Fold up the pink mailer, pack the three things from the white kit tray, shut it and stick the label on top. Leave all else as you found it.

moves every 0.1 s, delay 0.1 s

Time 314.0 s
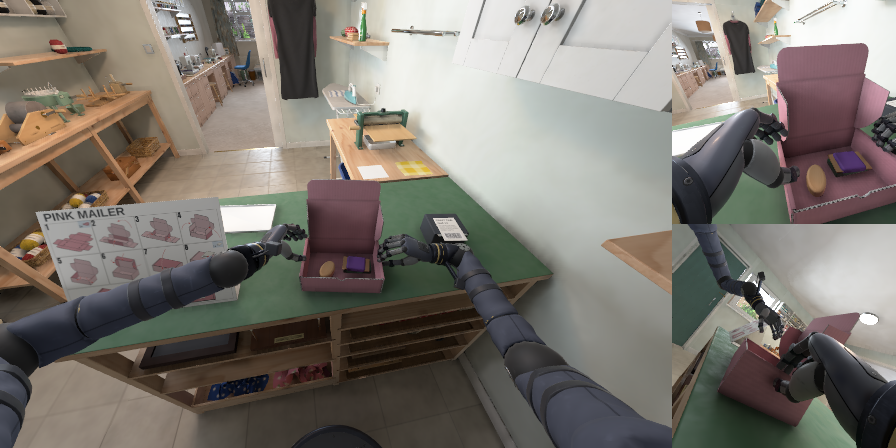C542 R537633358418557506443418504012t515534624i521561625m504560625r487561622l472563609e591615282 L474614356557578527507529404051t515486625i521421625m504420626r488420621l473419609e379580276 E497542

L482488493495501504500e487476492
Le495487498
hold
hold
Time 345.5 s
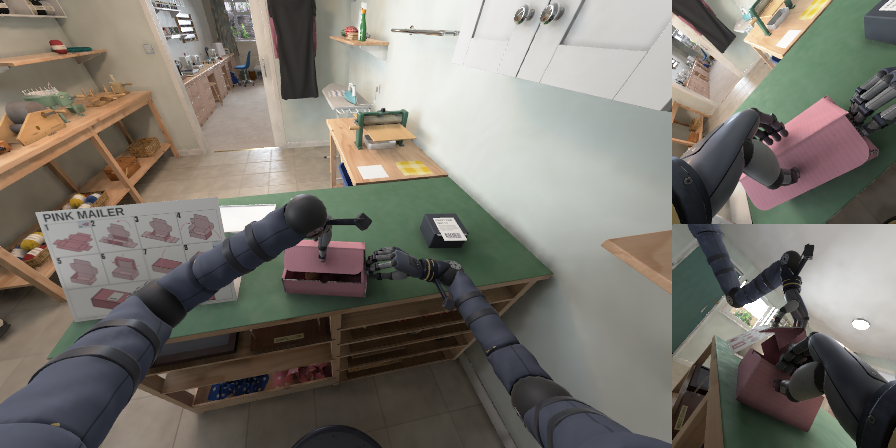C542 R526633347414550508450413505013t515533625i521560625m504562626r488560622l473563609e591622269 L493612350500600501494501400052t515488624i521421625m504421625r487421621l473418609e420595300 E497542

L499512496516500499500
Rm501484493 L499511496517500499500
L499511497518500499500
L500512498518500499500
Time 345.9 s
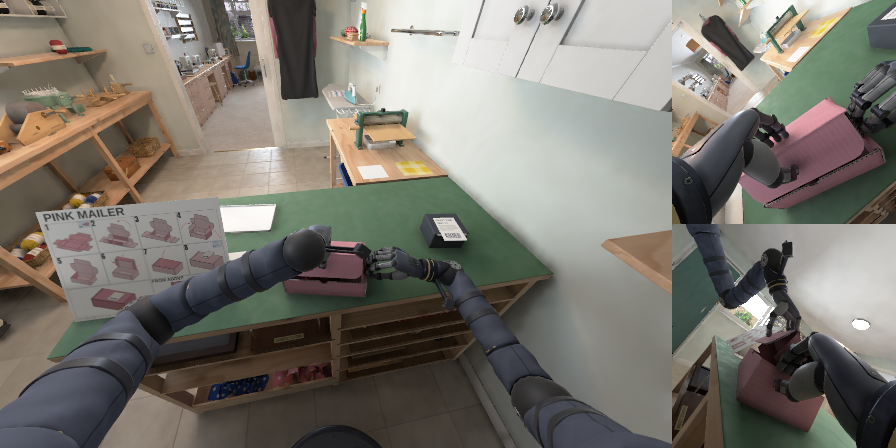C542 R526633347414550508450413505013t515533625i521559625m504562626r488560622l473563609e591622270 L493615349501598521494521402044t515483624i521425625m504423625r488426621l473424609e416599295 E497542

Ri501500500m501483492 L500511499513500499500
L500507501506500499500
Ri501501501m502483492 Lt501496500
hold
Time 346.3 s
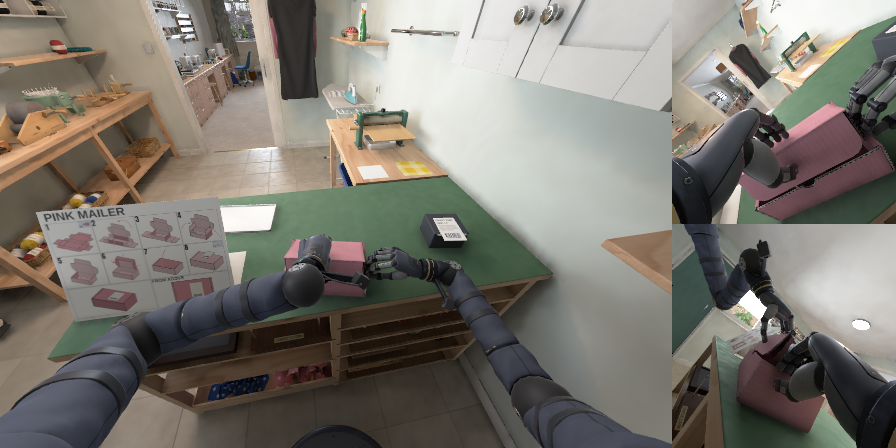C542 R526633347414550508450413505012t515533625i521559625m503562626r488560622l473563609e591622270 L493619348502592538494538408043t515482624i521425625m504423625r488426621l473424609e413604290 E497542

Ri500502501
hold
Rm500482491
L500502504501500500500
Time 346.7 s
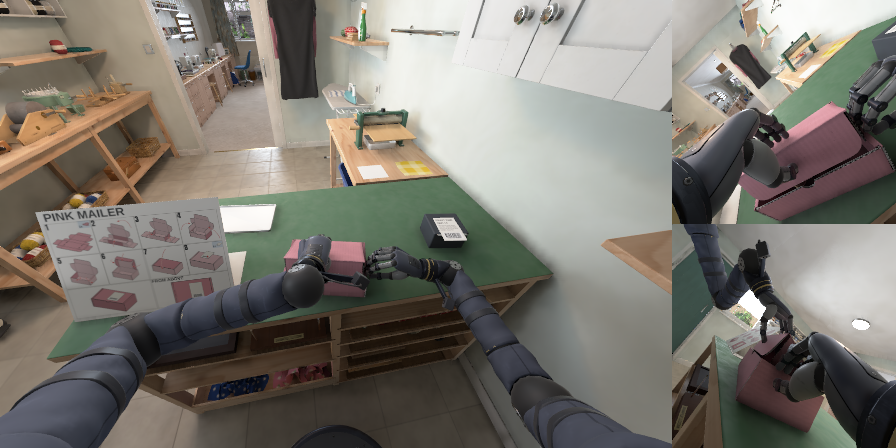C542 R526633347414550508450413505012t515533625i521559625m505562626r488560622l473563609e591622270 L493619347502592538494538408043t515481624i521425625m504423625r488426621l473424609e413604290 E497542

Ri500502500 L500503504503500500500
L499504504503500500500
Ri500503500 L499505505503499500500
hold
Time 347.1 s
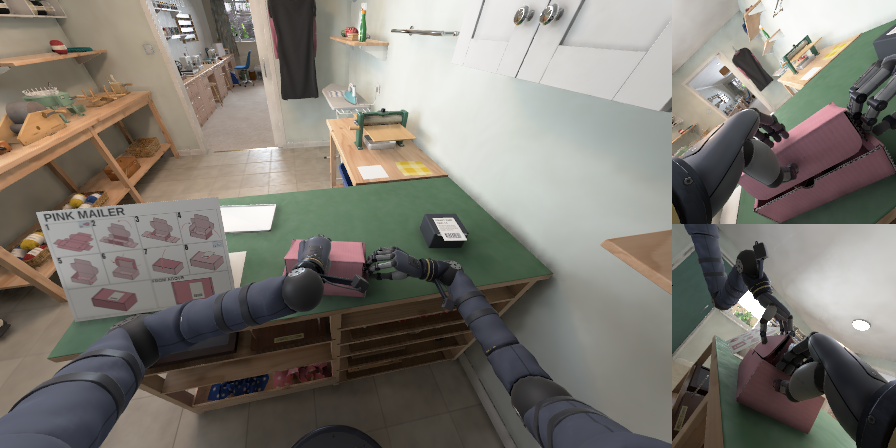C542 R526633347414550508450413505013t515533625i521561625m503561625r488560622l473563609e591622270 L493619348503591541494541409043t515482624i521425625m504423625r488426621l473424609e413604290 E497542

Rm502482492 L500503505501500500500
Ri500499500
Ri500498500 L500502504
hold
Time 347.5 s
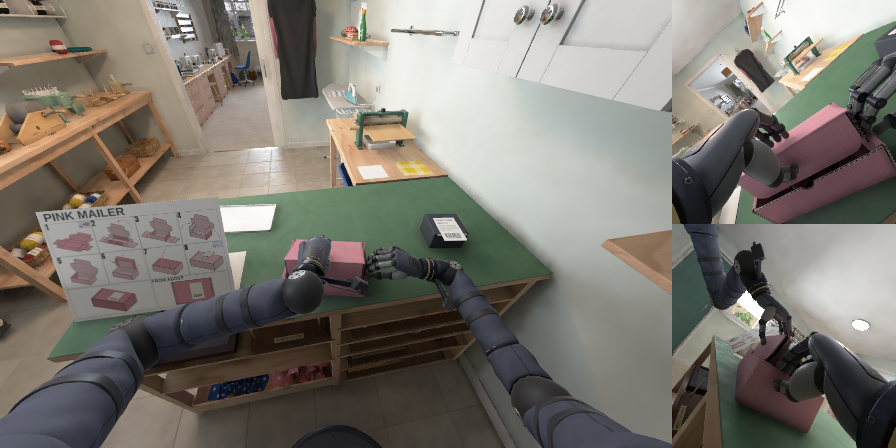C542 R526633347414550508450413505013t515533625i521562625m505561625r488560622l473563609e591622270 L493620348503591542495543410043t515482624i521425625m504423625r488426621l473424609e412605289 E497542

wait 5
Ri500499500
hold
hold
Rm499482492
hold
hold
L500501504
